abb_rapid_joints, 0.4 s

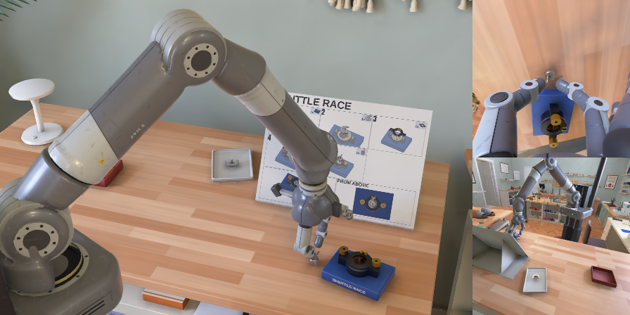R joints 26 45 10 100 -12 36 -36, 619 -128 58, 10 2 -99, 98 17 11, 16, tips 0 -21 176, 30 121 160, 0 18 178, -30 120 161. Torso joints 907. Base. Camera -293 -786 1013, 60 59 -54, 69 -73 -3
MoveAbsJ [26.5,44.8,9.8,99.9,-12.5,36.1,-35.8], vmax, fine, tool0;
g_MoveTo 15.8;
Set_thumb [0.0,-20.9,175.6];
Set_index [30.3,121.4,159.7];
Set_middle [0.0,18.2,178.1];
Set_ring [-30.3,120.2,160.6];
Set_torso [907.0];
Set_base [0.0,0.0,0.0];

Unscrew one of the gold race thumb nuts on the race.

MoveAbsJ [19.7,41.3,0.2,98.2,-3.6,43.0,-10.3], vmax, fine, tool0;
g_MoveTo 25.8;
Set_thumb [0.0,-25.3,175.5];
Set_index [30.3,123.6,157.9];
Set_middle [0.0,23.4,177.8];
Set_ring [-30.3,123.8,157.4];
